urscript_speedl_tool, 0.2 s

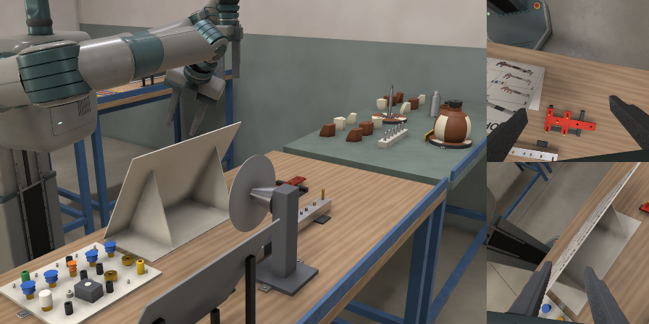R -154 323 1189, -30 82 48, 91 40 -10, 50. L -49 280 1598, 0 100 0, 32 0 95, 128. Base. Camera 648, 0 33 94, 100 1 0

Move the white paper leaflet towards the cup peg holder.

speedl(in_tool([0.119, 0.056, 0.088, -0.22, 0.79, 0.73]), a=5) # right
rq_move(155) # right
speedl(in_tool([-0.002, 0.004, -0.001, 0.00, 0.00, 0.00]), a=5) # left
rq_move(0) # left
set_base([0.000, 0.000, 0.00])
